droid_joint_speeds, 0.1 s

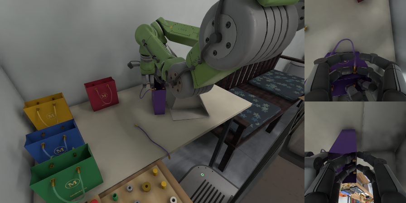R joints -18 0 50 47 142 139 -87, 457 -14 141, -25 18 -95, -57 -82 0, 0, tips 18 -6 146, 18 10 147, -18 10 146, -18 -6 145. L joints -18 -3 31 78 142 119 -57, 502 48 126, 14 -10 -98, 80 -57 17, 9, tips 18 15 130, 18 -10 129, -18 -13 128, -18 12 128. Torso joints 818. Base. Camera -17 477 509, 60 -54 -59, -67 -74 -2

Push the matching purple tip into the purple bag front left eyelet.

[0.00, -0.01, 0.01, 0.01, 0.00, 0.00, 0.00, 0.98, 0.000, 0.000, 0.000, 0.000, 0.018, 0.001, 0.000, 0.018, 0.000, 0.000, 0.000, 0.000, 0.00, -0.01, 0.00, 0.01, 0.00, 0.00, 0.00, 0.63, 0.000, 0.000, 0.000, 0.000, 0.000, 0.000, 0.000, -0.041, 0.000, 0.000, 0.000, 0.000, 0.000, 0.000, 0.000, 0.00]
